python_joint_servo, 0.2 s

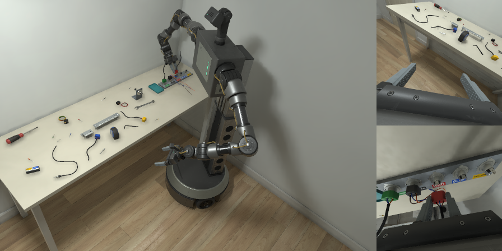R joints 25 88 -83 86 -57 34 -40, 116 -570 83, -32 54 -78, -86 -51 0, 31. L joints -9 63 -21 109 -17 -6 -127, 467 370 122, 68 -47 -55, -55 -83 3, 110. Torso joints 860. Base. Camera 790 1438 1404, -29 -68 -67, -95 29 12
right.servo_j([0.439, 1.542, -1.443, 1.493, -0.992, 0.596, -0.703])
right.gripper.move(0.031)
left.servo_j([-0.161, 1.096, -0.364, 1.907, -0.300, -0.097, -2.216])
left.gripper.move(0.110)
torso.move(0.860)
base.move(0.000, 0.000, 0.000)

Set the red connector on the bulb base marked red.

right.servo_j([0.432, 1.500, -1.449, 1.438, -1.006, 0.607, -0.722])
right.gripper.move(0.001)
left.servo_j([-0.160, 1.096, -0.364, 1.906, -0.300, -0.097, -2.216])
